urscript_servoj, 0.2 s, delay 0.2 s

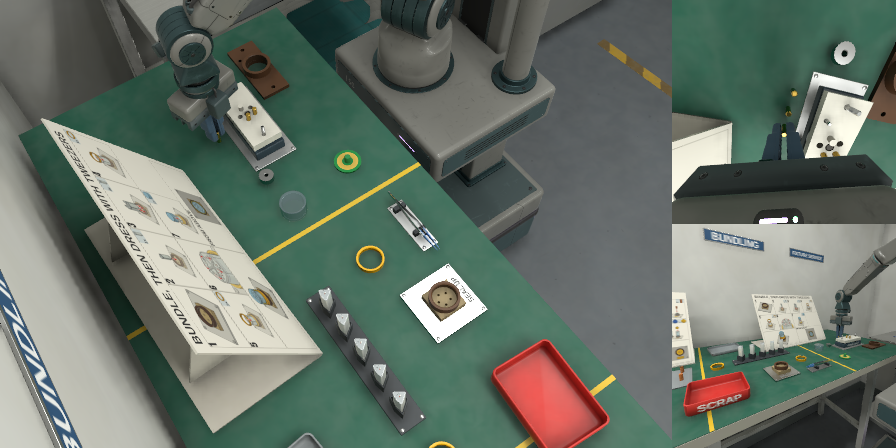R joints -23 18 -28 113 10 52 62, 497 -3 37, 0 0 -100, -95 -31 0, 7. Torso joints 345. Camera 697 757 980, -25 -44 -86, -83 56 -5
servoj([-0.4052, 0.3086, -0.4831, 1.9706, 0.1764, 0.9033, 1.0897])
rq_move(239)
set_torso([0.345])

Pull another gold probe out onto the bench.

servoj([-0.4003, 0.3221, -0.4775, 1.9825, 0.1863, 0.8771, 1.0822])
rq_move(241)
